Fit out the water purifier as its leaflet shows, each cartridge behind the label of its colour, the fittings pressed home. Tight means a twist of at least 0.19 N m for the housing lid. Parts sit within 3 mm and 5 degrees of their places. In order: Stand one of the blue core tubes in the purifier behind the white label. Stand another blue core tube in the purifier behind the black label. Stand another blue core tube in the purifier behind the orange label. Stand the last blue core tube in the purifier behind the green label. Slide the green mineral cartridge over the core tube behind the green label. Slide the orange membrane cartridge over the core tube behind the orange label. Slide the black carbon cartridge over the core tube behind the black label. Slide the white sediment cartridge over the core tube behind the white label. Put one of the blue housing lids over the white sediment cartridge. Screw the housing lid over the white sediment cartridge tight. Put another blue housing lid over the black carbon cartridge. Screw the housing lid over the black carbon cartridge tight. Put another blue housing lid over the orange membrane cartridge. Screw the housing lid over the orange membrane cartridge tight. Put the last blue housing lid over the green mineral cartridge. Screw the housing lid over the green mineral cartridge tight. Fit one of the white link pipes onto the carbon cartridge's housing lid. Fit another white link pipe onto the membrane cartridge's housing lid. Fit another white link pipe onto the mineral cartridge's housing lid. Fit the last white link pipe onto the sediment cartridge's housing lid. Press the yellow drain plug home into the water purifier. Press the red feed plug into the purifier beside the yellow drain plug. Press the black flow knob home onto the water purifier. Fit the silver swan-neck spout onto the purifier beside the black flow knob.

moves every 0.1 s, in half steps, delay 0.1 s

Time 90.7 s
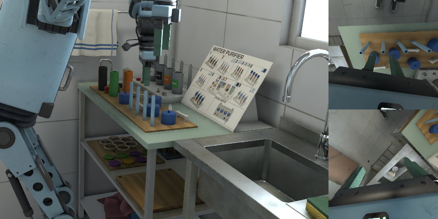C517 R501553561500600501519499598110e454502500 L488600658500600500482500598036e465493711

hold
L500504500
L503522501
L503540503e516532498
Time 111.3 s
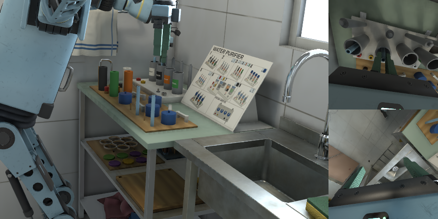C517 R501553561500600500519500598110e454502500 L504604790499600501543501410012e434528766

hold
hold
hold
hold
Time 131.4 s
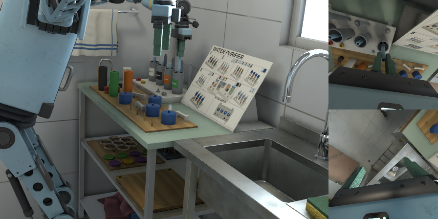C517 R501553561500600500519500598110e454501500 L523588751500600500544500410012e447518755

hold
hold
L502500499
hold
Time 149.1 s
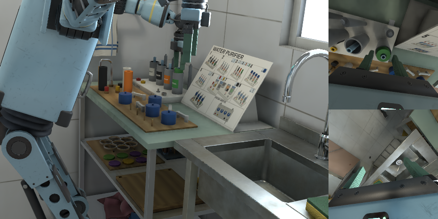C517 R520553543500600500519500598110e473502481 L522598751499600500544500410052e446528751

L444436499500494500500
L415448499500490500500e412482527
L393464498500486500500e391492527
L382478496500484500500e382508521
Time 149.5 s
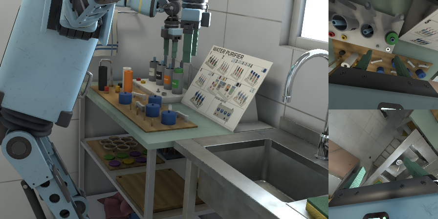C517 R520553543500600500519500598110e473502481 L506586751500600500550500413062e428525757

L378492497500482500500e377520512
L378504497500482500500
L380514497500482500500
L386530496498484501500
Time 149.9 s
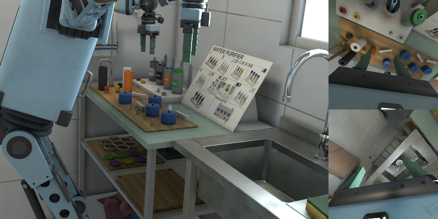C517 R520553543500600500519500598110e473501481 L479586751501600501561500421062e401530758

L412546498498488501500
L442558500
L470556500e473514491
L489544500e494510496
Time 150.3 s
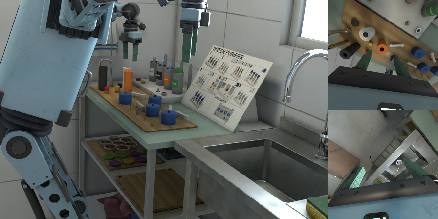C517 R520553543500600500519500598110e473502481 L465597751501600500565499424062e388535755

L498528501
L500514500
hold
hold
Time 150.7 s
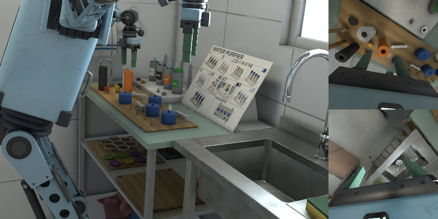C517 R520553543500600500519500598110e473502481 L465601751501600500565499424062e388536755

L503500501
hold
L500500500
hold
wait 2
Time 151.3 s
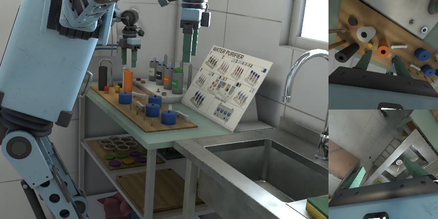C517 R520553543500600500519500598110e473502481 L465601751501600500565499424062e388536755

L500518500501498502500
L499536498
L499542498
L500538500
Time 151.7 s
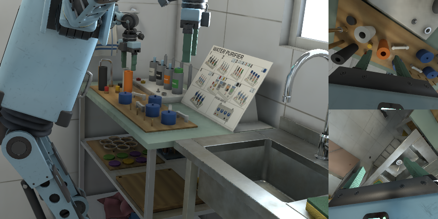C517 R520553543500600500519500598110e473502481 L465607750500600500566500425062e390535756

L498528501
L500516500
hold
hold
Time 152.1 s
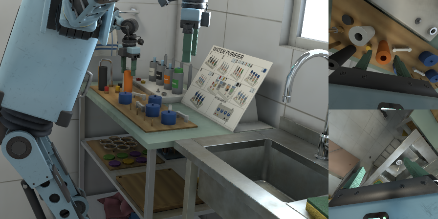C517 R520553543500600500519500598110e473502481 L465612750500600500566500425062e391535756

L500500500500500500460
L500500500500500500460
L500500500500500500460
L500500500500500500460
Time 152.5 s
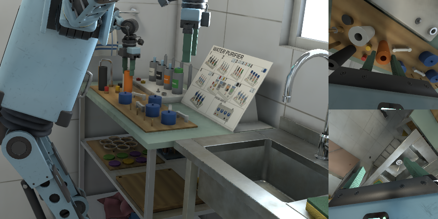C517 R520553543500600500519500598110e473502481 L465612750500600500566500425040e391535756

L500500500500500500490
L500500500500500500490
L500500500500500500490
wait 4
L500480500
L503456501
L510424505500502500500
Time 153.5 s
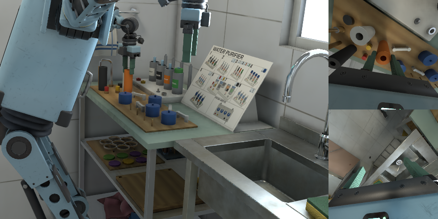C517 R520553543500600500519500598110e473502481 L465607751500600500566500425039e390535756

L520400510500504500500
L542390517500508500500
L563392526500512500500
L581402535501516502500
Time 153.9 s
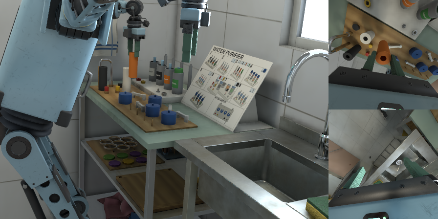C517 R520553543500600500519500598110e473502481 L474584754500600500561500421039e396532757

L593414541501520502500e598458513
L601426544500522500500e608450506
L604434546499520498500e609454495
L591456540502516499500e594464489
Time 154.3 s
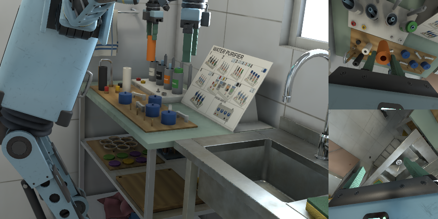C517 R520553543500600500519500598110e473502481 L496567763499600499548500413039e419523758

L575476532502510499500
L549504523502506499500
L521526512
L506528504
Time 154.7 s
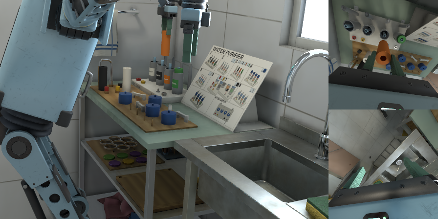C517 R520553543500600500519500598110e473502481 L507567768499600500543500410039e431520756

L501518502
L498510501
hold
hold
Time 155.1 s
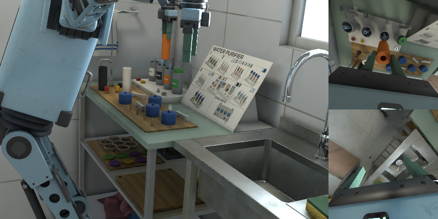C517 R520553543500600500519500598110e473502481 L507569768500600500544500410039e431521756

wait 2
L515506499505500502500
L529512498512500504500
L537518495517500507500
L534518494518500508500
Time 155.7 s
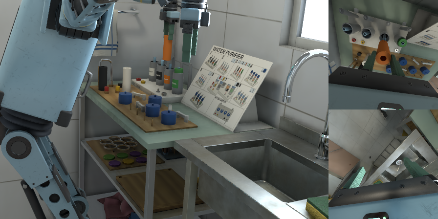C517 R520553543500600500519500598110e473502481 L511571768497600506544507410039e437520754

L522518496
L509518501
L501514502502500499500
L501506502
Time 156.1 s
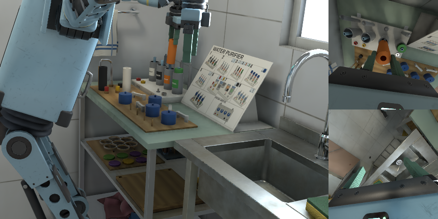C517 R520553543500600500519500598110e473502481 L515575767494599513543514411039e441521753

L499502503
L498504505
L496504508
L495504508498500501500
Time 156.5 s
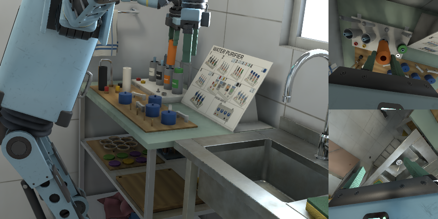C517 R520553543500600500519500598110e473502481 L515576768494599513543515411039e440521753

L495502510492500496500
L494504513489498493500
L494506513487498492500
L495510510487500492500
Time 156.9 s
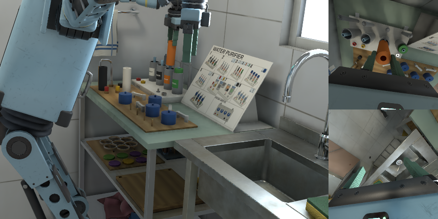C517 R520553543500600500519500598110e473502481 L514577770498600506544506410039e438522754

L499512504
L499514498497500499500
L501514497
L502512499
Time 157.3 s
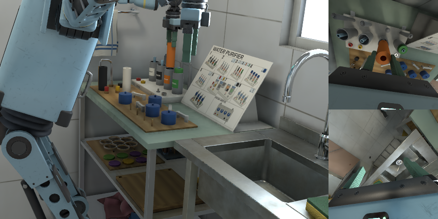C517 R520553543500600500519500598110e473502481 L513580771500600501544501410039e437524754

L500512500
L500512500
L500512500
hold
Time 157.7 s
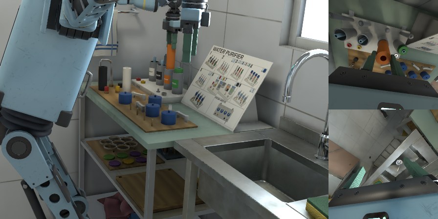C517 R520553543500600500519500598110e473502481 L513581771501600501544501410039e437524754

hold
L501504502
L500500500
L501500497
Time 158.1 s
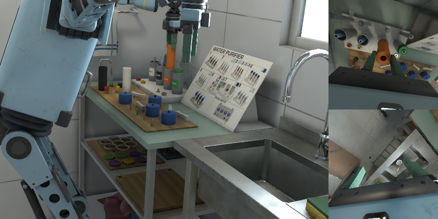C517 R520553543500600500519500598110e473502481 L514581771500600501544501410039e437524754

hold
L502502499
L503502503
hold
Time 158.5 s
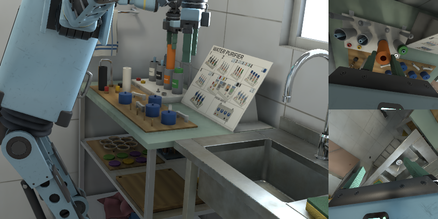C517 R520553543500600500519500598110e473502481 L514581770500600501544501410039e438524754

L500502506
L496502506
L495502504
L494502500
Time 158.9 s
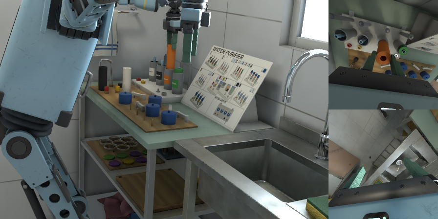C517 R520553543500600500519500598110e473502481 L514581771501600501544500410039e437524754

L495502498
L498502494
L502502493
L505502496
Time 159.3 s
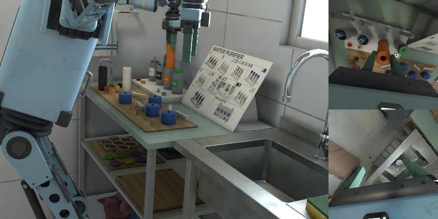C517 R520553543500600500519500598110e473502481 L513581770500600501544501410039e437524755

hold
L503498501
L499500504
L499504503
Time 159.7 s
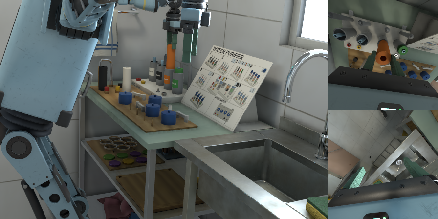C517 R520553543500600500519500598110e473502481 L514582771500600501544501410039e437524754

L498508501e500496500
L500506500
hold
hold
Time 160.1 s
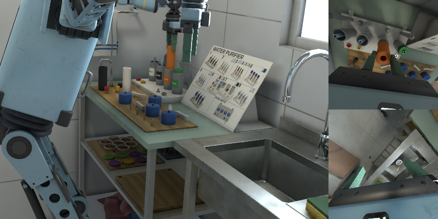C517 R520553543500600500519500598110e473501481 L514583771500600501544501410039e437524754

hold
L500514500
L500532500
L500554500
L501568502
